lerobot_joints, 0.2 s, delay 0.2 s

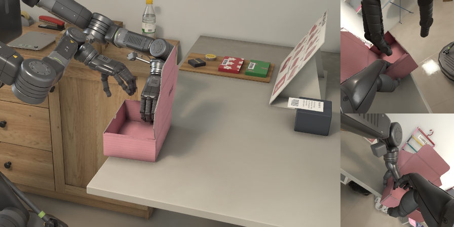R joints 63 2 -92 102 9 -98 92, 427 109 946, 29 1 -96, 96 3 29, 70, tips 15 4 125, 21 89 125, 4 89 125, -12 90 122, -27 91 109. L joints 50 27 -48 66 84 -75 -68, 517 133 860, 1 -2 -100, -3 100 -2, 3, tips 16 -51 121, 21 -69 125, 4 -69 123, -12 -68 121, -27 -69 109. Torso joints 362. Base. Camera 997 -1362 1680, -23 86 -46, 96 28 4
{"right_j1.pos": 63.5, "right_j2.pos": 2.0, "right_j3.pos": -91.6, "right_j4.pos": 102.3, "right_j5.pos": 9.2, "right_j6.pos": -98.2, "right_j7.pos": 92.1, "right_grip.pos": 73, "right_thumb_x.pos": 14.7, "right_thumb_y.pos": 3.7, "right_thumb_z.pos": 124.6, "right_index_x.pos": 21.2, "right_index_y.pos": 89.2, "right_index_z.pos": 125.2, "right_middle_x.pos": 4.3, "right_middle_y.pos": 89.0, "right_middle_z.pos": 125.1, "right_ring_x.pos": -12.3, "right_ring_y.pos": 89.6, "right_ring_z.pos": 121.8, "right_little_x.pos": -27.4, "right_little_y.pos": 91.2, "right_little_z.pos": 108.5, "left_j1.pos": 49.5, "left_j2.pos": 26.8, "left_j3.pos": -48.1, "left_j4.pos": 66.3, "left_j5.pos": 84.4, "left_j6.pos": -74.8, "left_j7.pos": -67.6, "left_grip.pos": 3, "left_thumb_x.pos": 16.2, "left_thumb_y.pos": -50.8, "left_thumb_z.pos": 120.7, "left_index_x.pos": 21.5, "left_index_y.pos": -69.1, "left_index_z.pos": 124.5, "left_middle_x.pos": 4.3, "left_middle_y.pos": -68.6, "left_middle_z.pos": 123.1, "left_ring_x.pos": -12.3, "left_ring_y.pos": -68.1, "left_ring_z.pos": 120.7, "left_little_x.pos": -27.1, "left_little_y.pos": -68.6, "left_little_z.pos": 109.3, "t1.pos": 362.1, "forward.pos": 0.0, "left.pos": 0.0, "turn_left.pos": 0.0}

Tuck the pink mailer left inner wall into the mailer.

{"right_j1.pos": 63.4, "right_j2.pos": 1.2, "right_j3.pos": -91.5, "right_j4.pos": 101.4, "right_j5.pos": 9.1, "right_j6.pos": -98.5, "right_j7.pos": 92.2, "right_grip.pos": 73, "right_thumb_x.pos": 14.9, "right_thumb_y.pos": 4.5, "right_thumb_z.pos": 124.3, "right_index_x.pos": 21.3, "right_index_y.pos": 88.8, "right_index_z.pos": 125.0, "right_middle_x.pos": 4.3, "right_middle_y.pos": 88.7, "right_middle_z.pos": 125.0, "right_ring_x.pos": -12.2, "right_ring_y.pos": 89.4, "right_ring_z.pos": 121.8, "right_little_x.pos": -27.3, "right_little_y.pos": 90.8, "right_little_z.pos": 108.6, "left_j1.pos": 49.3, "left_j2.pos": 26.7, "left_j3.pos": -48.4, "left_j4.pos": 65.9, "left_j5.pos": 84.1, "left_j6.pos": -74.7, "left_j7.pos": -67.9, "left_grip.pos": 0, "left_thumb_x.pos": 17.3, "left_thumb_y.pos": -73.8, "left_thumb_z.pos": 107.6, "left_index_x.pos": 20.7, "left_index_y.pos": -50.0, "left_index_z.pos": 118.5, "left_middle_x.pos": 4.6, "left_middle_y.pos": -56.6, "left_middle_z.pos": 118.2, "left_ring_x.pos": -11.9, "left_ring_y.pos": -63.7, "left_ring_z.pos": 119.4, "left_little_x.pos": -27.3, "left_little_y.pos": -68.9, "left_little_z.pos": 109.3, "t1.pos": 362.0, "forward.pos": 0.0, "left.pos": 0.0, "turn_left.pos": 0.0}
